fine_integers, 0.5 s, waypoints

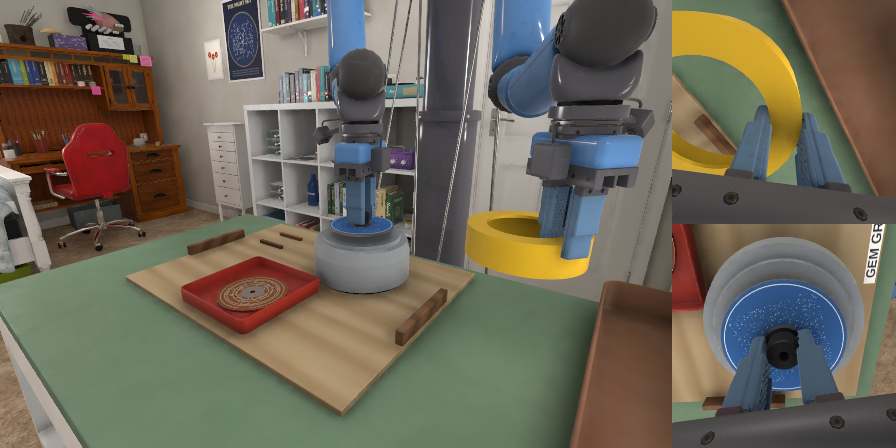R 430 104 121, 0 0 -100, -99 -17 0, 26. L 441 406 142, 0 0 -100, 62 79 0, 25. Base. Camera 905 463 295, -71 -63 -31, -65 76 -2
42993,10436,12097,-24045,20217,45,2612,44139,40601,14181,10225,29674,44,2537,0,0,0

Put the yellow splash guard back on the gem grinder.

43008,10447,12175,-9987,29839,18,0,44161,40609,14146,10228,29672,16,0,9,-9,-1
